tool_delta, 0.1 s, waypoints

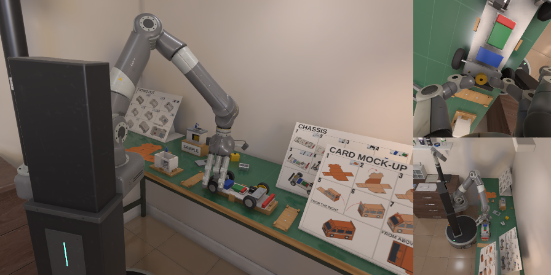R 83 476 926, -1 100 0, -26 0 -97, 28, tips 0 -27 158, 30 120 161, 0 24 161, -30 117 164. Base. Camera 539, 2 33 95, 100 -7 0

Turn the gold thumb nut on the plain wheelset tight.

R500500500500501400499t500501500i500504496m500500500r500507494 B500500500
